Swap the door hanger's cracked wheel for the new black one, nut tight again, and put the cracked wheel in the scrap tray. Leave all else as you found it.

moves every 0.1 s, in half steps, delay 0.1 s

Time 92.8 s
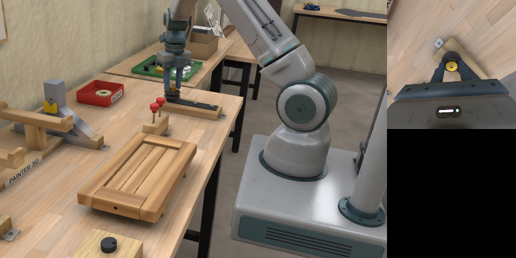C525 R489609559500600500581500559035e512503488

R500500500500396500500
R500500500500384500500
R500500500500382500500
R500500500500382500500
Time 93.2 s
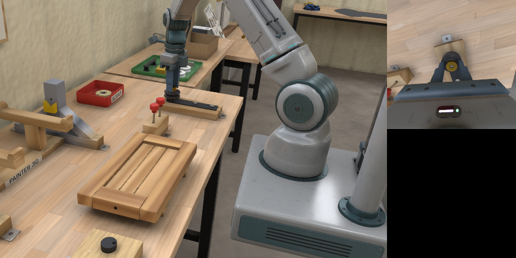C525 R489609559500600500512500599035e517500492

R502498499500382500500e539488524
R502498499500382500500
R500500500500380500500
R500500500500380500500
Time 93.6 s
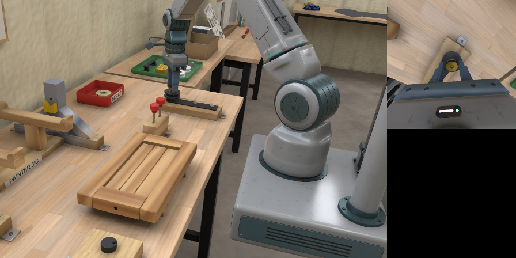C525 R490609559500600500443500582035e525498496

R500500500500382500500
R500500500500382500500
R500500500500382500500
R500500500500382500500
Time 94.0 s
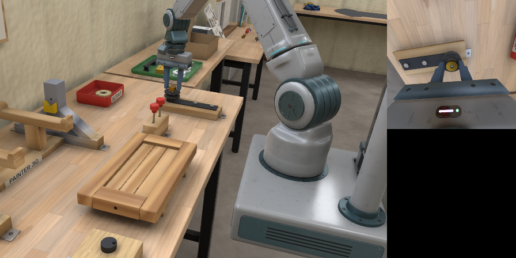C525 R489609559500600500400500501035e531498500

R500500500499382498500
R500500500500382497500
R500500500500382500500e534504525
R502500499500382500500
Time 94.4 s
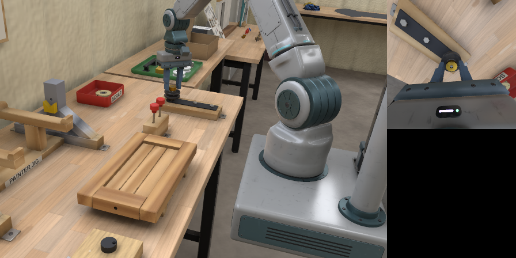C525 R489609559500600500425500434035e536498505

R503500500500382500500
R499500498500382500500
R499500498500382500500
R500500500500382500500
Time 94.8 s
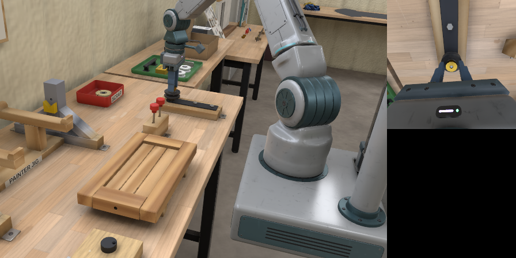C525 R489608559500600500499500400035e543499509

R500502500499382498500
R500502500500382497500e532514529
R500500500500382500500
R500500500500382500500
